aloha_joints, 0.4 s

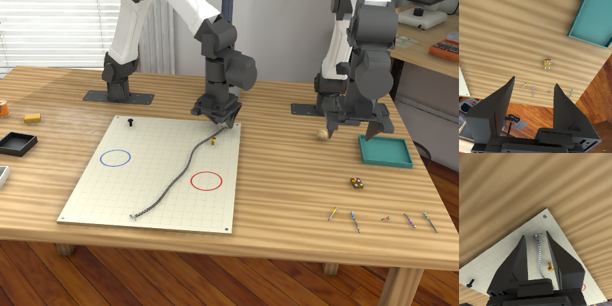R joints 58 22 100 58 89 82, 207 20 17, -2 0 -100, 40 91 -1, 40. L joints 1 23 76 79 90 1, 400 297 118, 4 1 -100, 0 100 1, 75. Camera 1265 92 622, -83 -4 -55, -8 100 3
[0.013, 0.396, 1.319, 1.382, 1.579, 0.012, 1.00, 1.011, 0.385, 1.751, 1.017, 1.558, 1.428, 0.53]

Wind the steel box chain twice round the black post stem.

[0.013, 0.396, 1.319, 1.382, 1.579, 0.012, 1.00, 1.011, 0.390, 1.763, 0.996, 1.558, 1.429, 0.53]
